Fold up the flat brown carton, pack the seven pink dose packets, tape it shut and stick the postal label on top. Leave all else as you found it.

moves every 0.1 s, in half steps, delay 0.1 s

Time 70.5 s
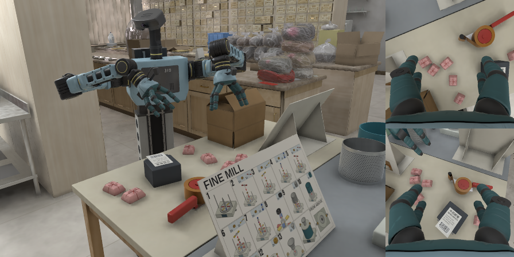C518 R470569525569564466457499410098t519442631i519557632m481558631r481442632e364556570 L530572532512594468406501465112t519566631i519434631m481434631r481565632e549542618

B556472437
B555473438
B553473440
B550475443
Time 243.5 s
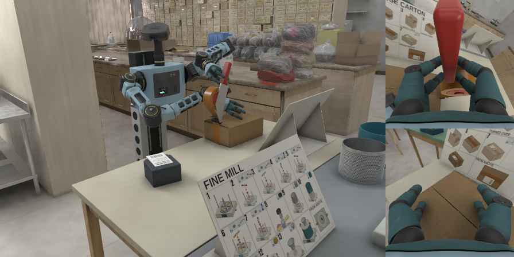C518 R562612650589545492492500400099t519442631i519558631m481559631r481443631e445607626 L537565629546539420430460441015t519515630i519484630m481485630r481516631e550534737

R484494508501500502500m500503498 L535518530494500508500
R461488521r500497499 L533514531496498506500
R435482534501500502500m500502499r500498500 L532510532
R413486548m500499500r500500501 L532508532497500503500i500541470r500460473e513518544
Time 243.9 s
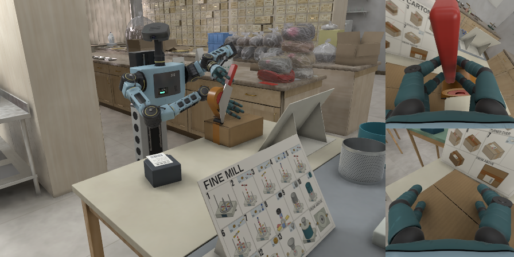C518 R559611652589545493492500400099t519442631i519558631m481561630r481441631e444607625 L543567634544538418432454443015t519515630i519484630m481485630r481516631e555539745

R400494554m500497501 L532508534
R409508549r500502500 L534506533499500503500
R426520537501500502500e461510485 L536506532
R454526526e477484476 L538506534499500503500
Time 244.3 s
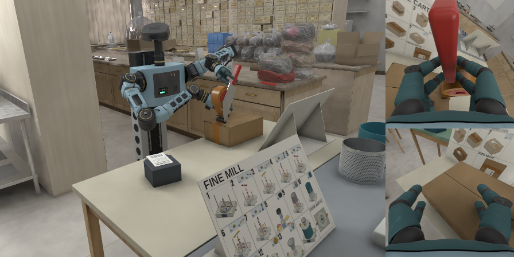C518 R545610660589545493492500400099t519442631i519558631m481559630r481441631e438610623 L549568640543537417433451444015t519515630i519484630m481485630r481516631e557542753

R475526513m500499501e489460466 L541506535
R489520504e496460470 L544508538498500501500
R494520500e498472480 L547508541498498501500
Rm500497501 L550508543499498503500
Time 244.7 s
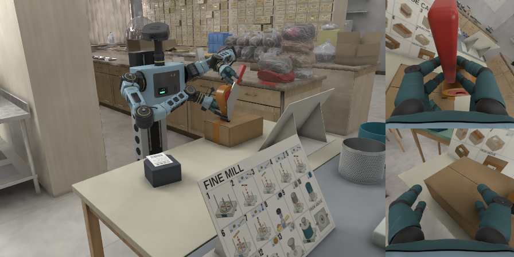C518 R541612663589545492493498400099t519442631i519558631m481560630r481442631e435606619 L555569645542536417434448445015t519515630i519484630m481485630r481516631e558546762

L549508541499500503500
Rm500496501 L549508541499500503500
Rm500495501 L549508541
L550508543501500502500
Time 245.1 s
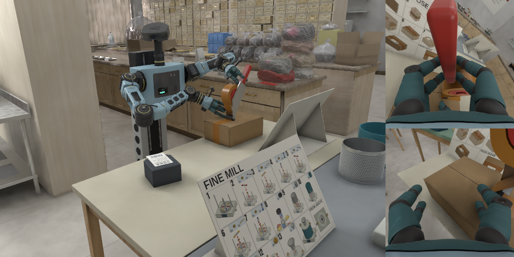C518 R541613663589545492493496400099t519442631i519558631m481560630r481442631e436603618 L564570652541535416436445446015t519515630i519484630m481485630r481517631e558553772

L550508543501500502500
Rm500495501 L552508542499498503500
Rm500495502 L550508543
Rm500494502 L550506543498500501500
